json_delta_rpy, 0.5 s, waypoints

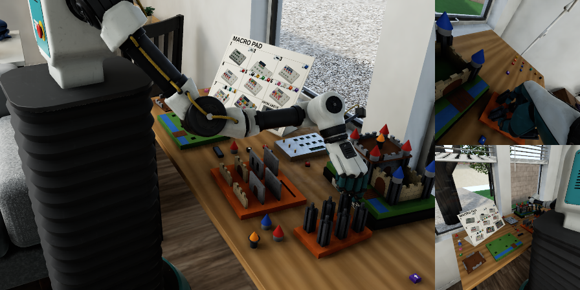R 477 -565 99, 0 0 -100, -10 -99 0, 21, tips 15 22 124, 15 72 125, 6 43 74, -10 40 66, -21 39 60. Base. Camera -263 -1101 728, 47 73 -50, 84 -54 0

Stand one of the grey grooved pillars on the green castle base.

{"arm": {"position": {"x": -0.6, "y": 0.6, "z": -21.8}, "rotation": {"roll": 0.0, "pitch": 0.0, "yaw": 0.1}, "grip": 0.21, "thumb": {"thumb_x": 0.1, "thumb_y": -0.1, "thumb_z": 0.0}, "index": {"index_x": 0.1, "index_y": 0.4, "index_z": 0.1}, "middle": {"middle_x": -0.2, "middle_y": -0.3, "middle_z": 0.9}, "ring": {"ring_x": -0.2, "ring_y": 0.2, "ring_z": 0.4}, "little": {"little_x": 0.6, "little_y": -0.1, "little_z": 0.1}}}
